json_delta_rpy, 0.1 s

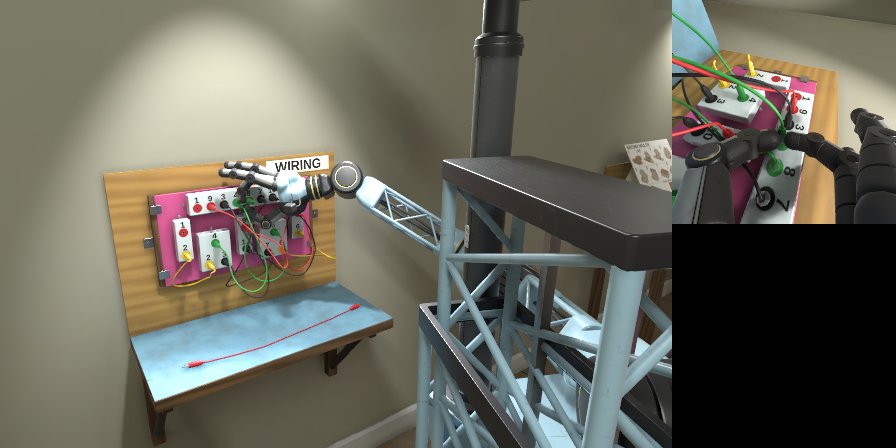R -439 774 1061, -96 17 -21, -22 -10 97, 4, tips 0 -17 159, 30 96 176, 0 10 160, -30 95 176. Base. Camera -368 -366 1342, 14 95 -29, 99 -15 -1

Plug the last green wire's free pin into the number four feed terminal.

{"arm": {"grip": 0.00}}
